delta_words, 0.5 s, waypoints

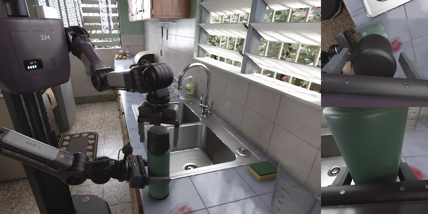R 7 473 524, 93 26 24, 25 0 -97, 73. L -7 340 519, -1 100 0, 97 0 -23, 98. Camera 569, 0 40 92, 100 0 0

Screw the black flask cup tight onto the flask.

R up 1 away 1 tipaway 0 close 10 L near 1 ccw 33
